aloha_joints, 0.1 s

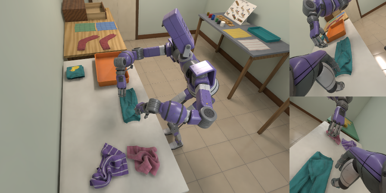R joints 109 20 -64 80 88 -74 -25, 565 40 152, 0 0 -100, 17 99 0, 31, tips 15 24 124, 21 70 126, 4 70 126, -13 70 122. L joints 107 73 -70 104 112 -69 -43, 480 259 142, 0 0 -100, -34 94 0, 31, tips 15 -24 124, 21 -70 125, 4 -70 125, -13 -70 122. Torso joints 342. Base. Camera 714 931 1034, -23 -66 -71, -96 28 5
[1.876, 1.271, -1.220, 1.820, 1.950, -1.198, -0.749, 0.32, 0.015, -0.024, 0.124, 0.021, -0.070, 0.125, 0.004, -0.070, 0.125, -0.013, -0.070, 0.122, 1.894, 0.349, -1.114, 1.398, 1.544, -1.298, -0.444, 0.33, 0.015, 0.024, 0.124, 0.021, 0.070, 0.126, 0.004, 0.070, 0.126, -0.013, 0.070, 0.122, 0.342, 0.000, 0.000, 0.000]

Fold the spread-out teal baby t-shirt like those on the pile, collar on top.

[1.874, 1.267, -1.220, 1.816, 1.952, -1.200, -0.757, 0.32, 0.015, -0.024, 0.124, 0.021, -0.069, 0.125, 0.004, -0.069, 0.125, -0.013, -0.070, 0.122, 1.895, 0.334, -1.116, 1.381, 1.544, -1.298, -0.455, 0.32, 0.015, 0.024, 0.124, 0.021, 0.070, 0.126, 0.004, 0.070, 0.126, -0.013, 0.070, 0.122, 0.342, 0.000, 0.000, 0.000]
